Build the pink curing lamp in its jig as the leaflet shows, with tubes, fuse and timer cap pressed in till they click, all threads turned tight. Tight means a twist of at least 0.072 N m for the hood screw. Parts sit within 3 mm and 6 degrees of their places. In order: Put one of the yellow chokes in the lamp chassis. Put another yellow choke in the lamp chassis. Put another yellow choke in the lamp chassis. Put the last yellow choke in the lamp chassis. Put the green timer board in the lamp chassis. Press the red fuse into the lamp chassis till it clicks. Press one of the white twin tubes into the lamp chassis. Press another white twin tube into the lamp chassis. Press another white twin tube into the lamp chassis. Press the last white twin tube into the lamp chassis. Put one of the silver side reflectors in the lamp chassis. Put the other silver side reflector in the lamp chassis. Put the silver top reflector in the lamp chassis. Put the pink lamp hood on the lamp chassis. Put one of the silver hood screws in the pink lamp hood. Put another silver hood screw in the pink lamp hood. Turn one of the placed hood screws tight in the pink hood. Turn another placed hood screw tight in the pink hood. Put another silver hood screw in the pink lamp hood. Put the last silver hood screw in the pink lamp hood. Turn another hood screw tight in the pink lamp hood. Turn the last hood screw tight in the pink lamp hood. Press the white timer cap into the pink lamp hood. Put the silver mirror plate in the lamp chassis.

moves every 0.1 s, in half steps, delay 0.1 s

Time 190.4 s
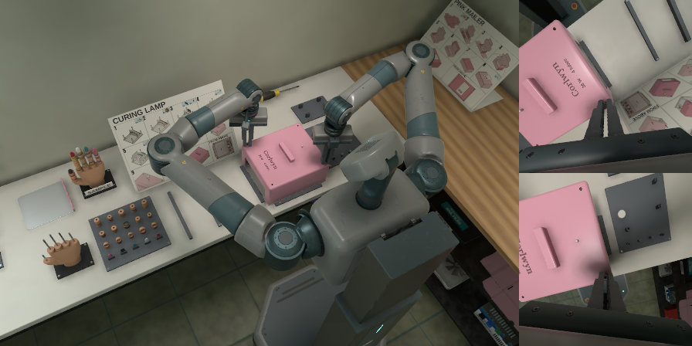C555 R575835501500600499599500489007e642757550 L505835518500600500401500514008e447772455

R500498500503588500500 L503498497500592500500
R500498500500546500510 L503498497500548500510
R500498500500514500507 L503498497500516500507
hold
hold
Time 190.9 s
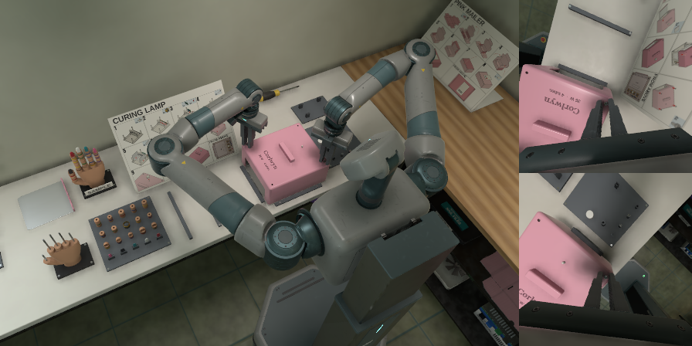C555 R575835501500600500588500452014e642756550 L505835518500600500415500552015e447773456

R500498497500492500500 L500498497500492500500
R500498497500454500500e500502500 L500498497500454500500
R500498497500412500500 L500498497500412500500
R501498499500380500500 L501498499500380500500
R501498499500368500500e502520504 L501498499500368500500e501492501
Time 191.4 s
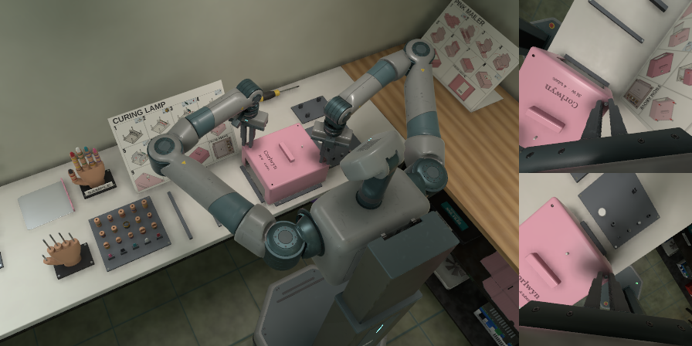C555 R575835501500600500600500501014e642757551 L505835518500600500400500504015e447772455

R501500499500366500500 L501498499499364499500
R500500497501364501500 L500498497499364499500
R500500497501364501500e502516504 L500498497500364500500
R500498497500364500500 L499498499500364500500
R501498499500364500500 L501498499500364500500e503490503
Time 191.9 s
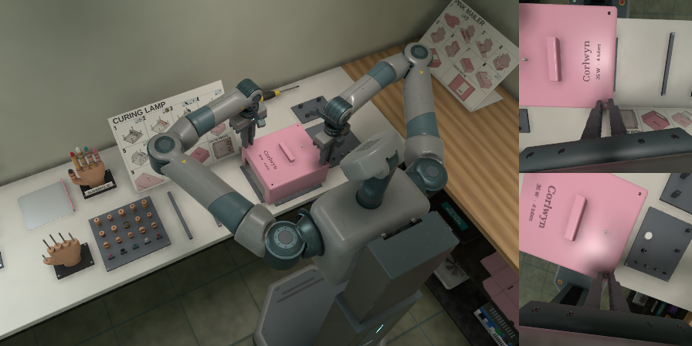C555 R575835501500600500552500586014e642760551 L505835518500600500444500417015e447770455

R501498499500364500500 L501498499500364500500
R500498500500364500500 L501498499500364500500
R500500497500364500500e502520504 L501500499500364500500
R500500497500364500500 L500498497499364499500e500488497
R500498497500366500500 L500498497500364500500
